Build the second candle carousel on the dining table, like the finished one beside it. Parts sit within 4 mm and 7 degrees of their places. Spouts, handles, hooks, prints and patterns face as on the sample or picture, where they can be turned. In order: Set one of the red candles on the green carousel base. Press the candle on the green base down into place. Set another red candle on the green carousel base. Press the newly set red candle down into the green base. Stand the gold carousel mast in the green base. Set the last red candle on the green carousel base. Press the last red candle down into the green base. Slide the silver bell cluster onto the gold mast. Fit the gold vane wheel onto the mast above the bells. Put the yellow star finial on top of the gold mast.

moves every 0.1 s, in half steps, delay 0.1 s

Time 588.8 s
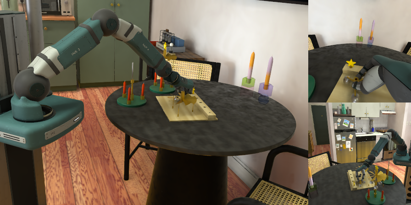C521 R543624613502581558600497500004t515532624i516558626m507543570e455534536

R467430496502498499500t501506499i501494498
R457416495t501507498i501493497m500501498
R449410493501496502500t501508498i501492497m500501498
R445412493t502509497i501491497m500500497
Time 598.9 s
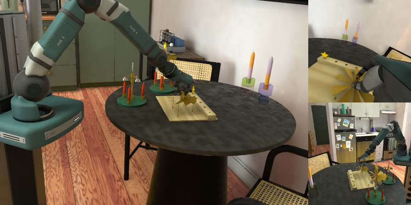C521 R537611573505591542600496499004t515532625i516559626m506543574e443513516

R498470501t501513496i502488496m500500497
R494446510501498497500m500500497
R489426521501494495500m500500497
R476414533501492495500
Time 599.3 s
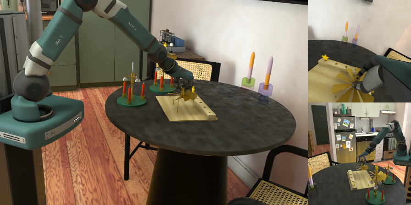C521 R536605574505590542600495499003t515533624i516559626m506544570e440511515

R463412543503488493500m500500497
R451418550503486493500
R443426553503486493500
R433436552502484496500m500500497
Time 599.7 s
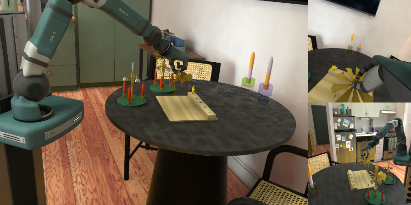C521 R529586583506590544599490507003t515533624i516559626m506544567e429506512

R421444552501484497500
R413454549500482500500
R408464545501482502500m500501498
R402476539499482503500
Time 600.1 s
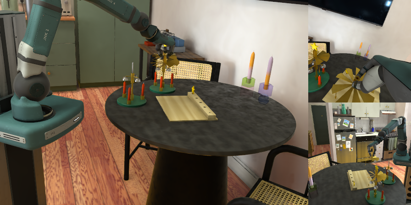C521 R513574593503589545597487519003t515533624i516559626m507544564e419502509

R399484534499482505500
R401494529495484508500
R408502522495486508500
R427506513495488508500
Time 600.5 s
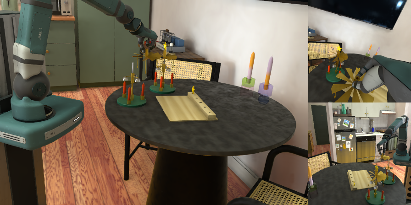C521 R491570600494590544594491532003t515533624i516559626m507545563e410500504

R446510507496492505500
R468512505498496504500
R486510504499498503500
R495506503
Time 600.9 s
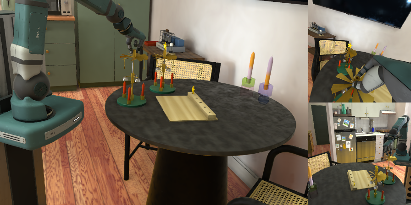C521 R480572601488591541592495538003t515533624i516559626m507545563e407499502

hold
hold
hold
R497500499
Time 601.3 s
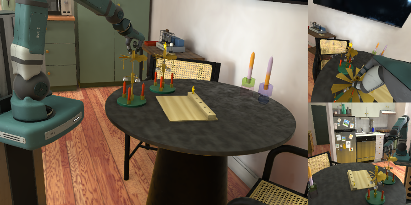C521 R479573602488591540592495538003t515533624i516559626m507545563e407499502

R497502499
R499506498
R499508498
R499506498
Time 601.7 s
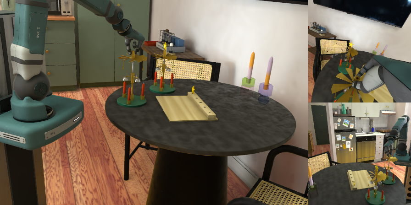C521 R478574602488591541592495538003t515533624i516559626m507545563e407499502

R500506500
R500508500
R500508500
hold
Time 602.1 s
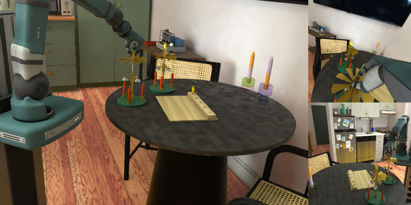C521 R478576601488591540592495538003t515533624i516559626m507545563e407499503

hold
hold
R500506500
R500514500
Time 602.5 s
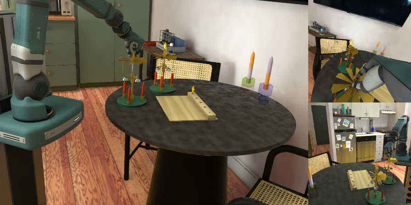C521 R478576602488591541592495538003t515533624i516559626m507545563e407499503

R502516499501502502500
R501512497504506502500
R501508497509508504500
R499506498512512505500
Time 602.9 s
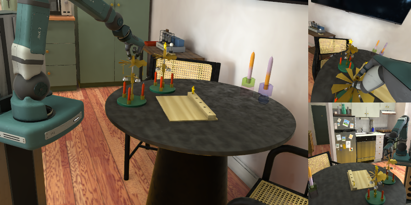C521 R479580601487589543593496536003t515533624i516559626m507545563e408499504

R500506496515512505500
R500506496515512505500
R500506496515512505500
R501506497516512504500
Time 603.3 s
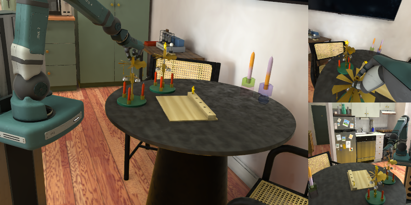C521 R479581601489584553596496526003t515533624i516559626m507545563e407499503

R501508497515512505500
R499506498512510505500
R499504498508506502500
R499502498505504501500
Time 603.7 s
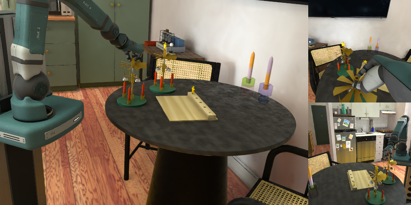C521 R479582601490578562598497518003t515533624i516559626m507545563e407499502

R499502498503502501500
hold
hold
R500498500t501506498i501494498
R500496500t499500500i500499500
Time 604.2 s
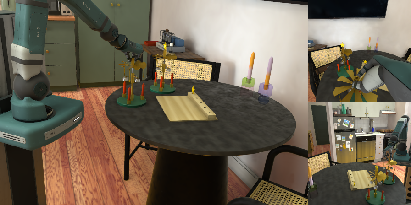C521 R478582601491576564598497517003t515533624i516559626m507545563e407499502

R502496499t500498500i500502500
R502492496t500496500i499504500
R502484487500502500500t501495500i500507500m500500502
R507476480500504500500i500506500m500497504
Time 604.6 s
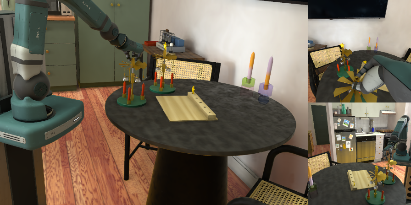C521 R479581600491576564599497517008t515530624i515562626m507545563e407499502

R526474477502508499500t501499500i500503500m500499507
R549478480502512499500m500500504
R574492491502512499500t500501500m500500503
R592508501501514497500m500500502
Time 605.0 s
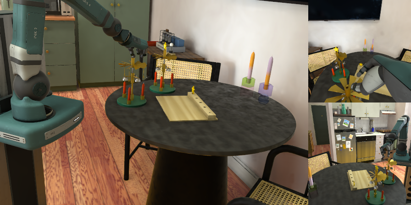C521 R486576596496576565599497510012t515528625i515566626m507543569e405499500

R600524512501512497500
R599532518502510499500m500500502
R597538522502510499500m500500502
R596542524501508497500m500500502
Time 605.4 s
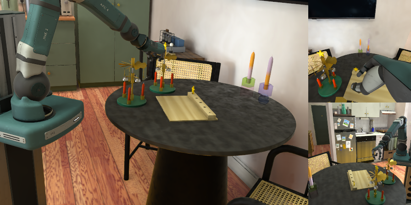C521 R507581600502575566600496502011t515528625i515566626m507543571e418502510

R594546528501506497500m500500502
R592550529500506500500m500500502
R588552531500506500500
R585552533m499501502
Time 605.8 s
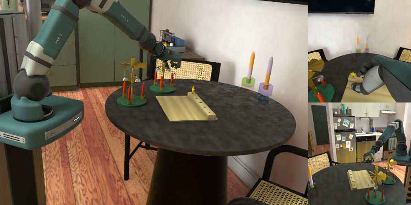C521 R527592607505576565600496498011t515528625i515566626m507543573e434510521

R584554536500504500500
R583556537
R575556537498502501500
R566552533
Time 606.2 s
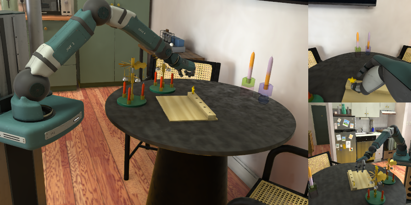C521 R545604615505576564600497495012t515528625i515566626m506544574e449525531

R553544527
R537534520500500500500
R521522511
R510514506
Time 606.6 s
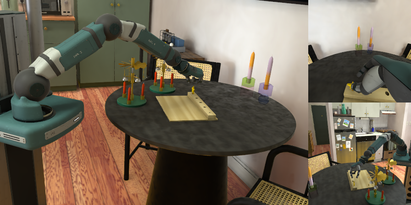C521 R555612621505577564600498495012t515528625i515566626m506544574e458539537

R504506502
hold
hold
R501512506
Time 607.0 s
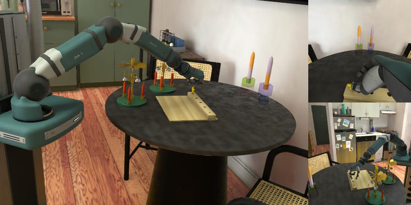C521 R556614621505577564600497495012t515528625i515566626m506544574e459541538

R501526513500498500500
R502536515
R500540512
R500532507
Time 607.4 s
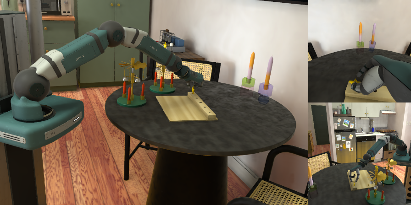C521 R556620624505577564600497496012t515528625i515566626m506544574e461545540

R500520504
R498508501
hold
R500500500
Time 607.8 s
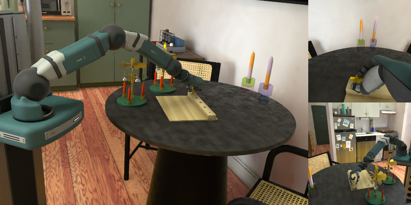C521 R556624625504577564600497496012t515528625i515566626m506544574e462548541

hold
Rt500505500i500493500
hold
Rt500505500i501493500
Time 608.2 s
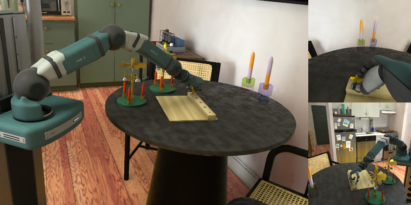C521 R556624625505577564600497496008t515530625i515563626m506544574e462548541

Rt500505500i501493500
Rt500505500i501493500
Rt500505500i501493499
Rt500505500i501494499
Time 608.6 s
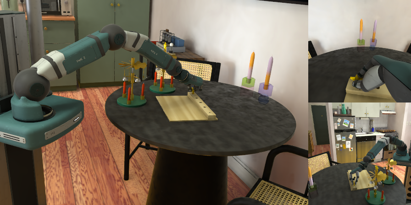C521 R556624625505577564600497496000t516536625i516555626m506544575e462548541

Rt500503499
Rt500507497i501491497m500500498
Rt501511496i502486495m501500497
R500498500t501513495
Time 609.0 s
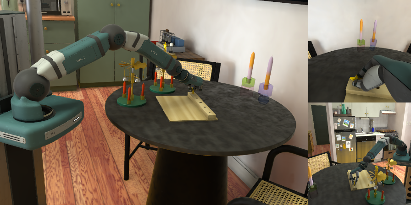C521 R556624625505577564600497496000t515536625i517553626m506544574e462548541

R500490500t501514495m500500497
R500478500m500500497
R500466500t501512496i502487495m500500497
R500460500m500500497
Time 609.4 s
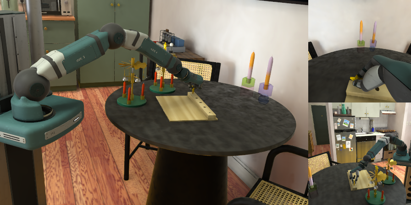C521 R556621625504577564600497496000t515537624i517553626m506544570e461547541

R495462499
R486468497500498500500m500500497
R472456491499498498500
R457440486499496498500t502512496m500500497
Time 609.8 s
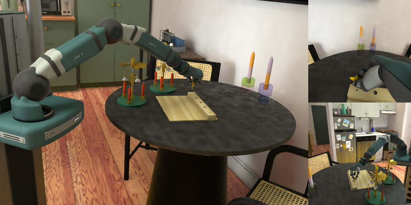C521 R554613624504577564600497497000t515537624i517553626m506544567e459542540

R441428484499496498500
R431426483498494501500m500501498
R426426481498494501500
R422428479500494500500
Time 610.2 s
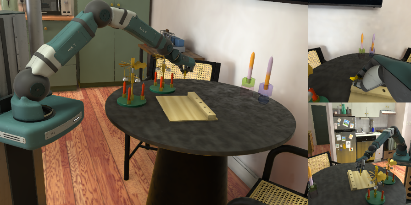C521 R541597620503577563600496500000t515537624i517553626m506544564e450527534

R417434477500494500500
R415438478498494501500
R414440477498492501500
R409446475498492501500
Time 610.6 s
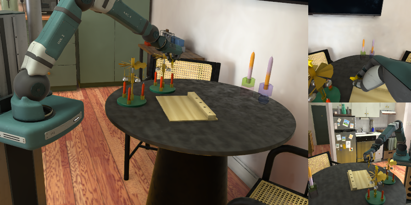C521 R524583615501577564600495504000t515537624i517553626m506545564e436513525

R406452475500492500500
R406456475501492502500
R403462474499492503500
R403468474499492503500
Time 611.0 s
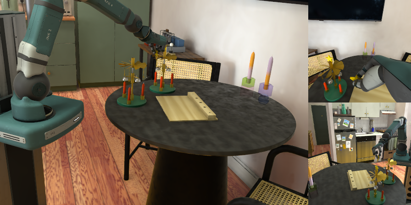C521 R503573609497577564599495510000t515537624i517553626m506545564e420503514

R404474476499490503500
R412482478499490503500
R430490484499492503500
R449496488
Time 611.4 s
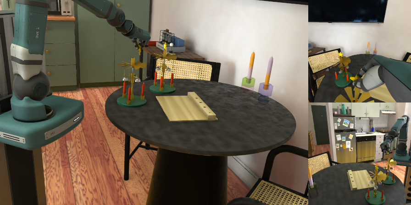C521 R484568603493577564599496516000t516537624i517553626m506545564e407499502

R471504494499496503500
R487508498
hold
hold
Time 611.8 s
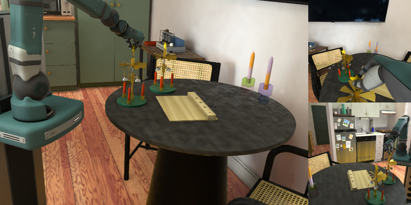C521 R479569601491577563598497518000t516537624i517553626m506545564e403499498

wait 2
R497502499
R496504498
R498506497t503513496m500500499
R499508498
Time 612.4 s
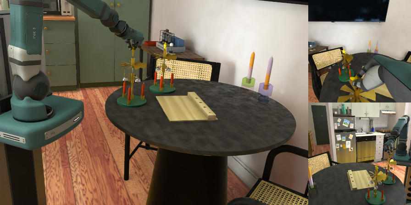C521 R478569601490577563598498518000t516537624i517553626m506545564e403499498

R500508500
R500508500
R500508500
R500506500
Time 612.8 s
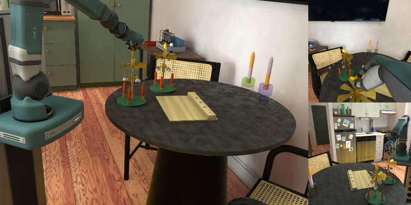C521 R478571601490577563598497518000t516537624i517552626m506545563e403499498

R500504500500500500500
hold
hold
R501492497
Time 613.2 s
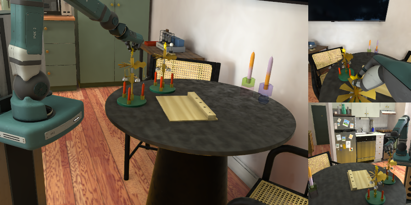C521 R478571601490577563598497518000t518537624i517553626m506545563e403499498

R502480499501500497500
R502472499504496491500
R500474500502494485500t500513496
R500488500498492485500
